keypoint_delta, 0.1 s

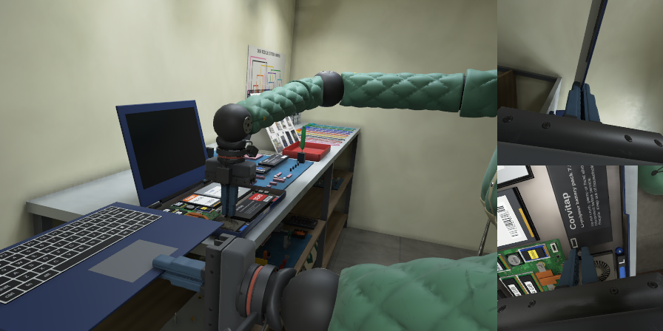R -29 314 847, 0 100 0, 93 0 -37, 7. L -99 254 456, -93 0 37, 0 -100 0, 3. Base. Camera 343, 1 23 97, 100 -6 0

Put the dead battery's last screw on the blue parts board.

R500485502506501496495501501 L500501500500501500500492500 B500500500
